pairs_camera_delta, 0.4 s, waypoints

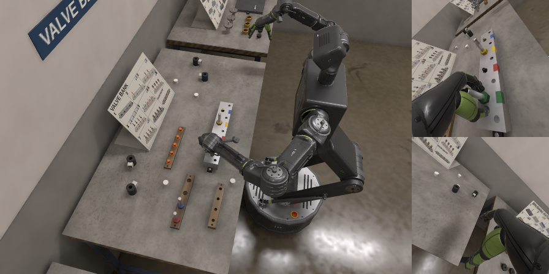R 310 -572 1682, 1 60 80, -97 -18 15, 96, tips 15 -12 123, 23 106 124, 6 106 125, -10 40 66, -21 39 60. L 24 61 1394, 0 62 79, 18 77 -61, 37, tips 15 -21 124, 24 -73 125, 6 -74 125, -10 -40 65, -22 -39 59. Base. Camera 1212, -1 -61 -80

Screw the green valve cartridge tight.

R: position x=+0 y=+0 z=+1 rotation rx=+0.0 ry=+0.0 rz=+0.0 thumb thumb_x=+0 thumb_y=+0 thumb_z=+0 index index_x=-1 index_y=+0 index_z=+0 middle middle_x=-1 middle_y=+0 middle_z=+0 ring ring_x=+0 ring_y=+0 ring_z=+0 little little_x=+0 little_y=+0 little_z=+0 | L: position x=+1 y=-1 z=+0 rotation rx=+0.4 ry=-19.8 rz=-25.4 grip=+1 thumb thumb_x=+0 thumb_y=+0 thumb_z=+0 index index_x=+0 index_y=-1 index_z=+0 middle middle_x=+0 middle_y=-1 middle_z=+0 ring ring_x=+0 ring_y=+0 ring_z=+0 little little_x=+0 little_y=+0 little_z=+0 | base forward=+0 left=+0 turn_left=+0.0
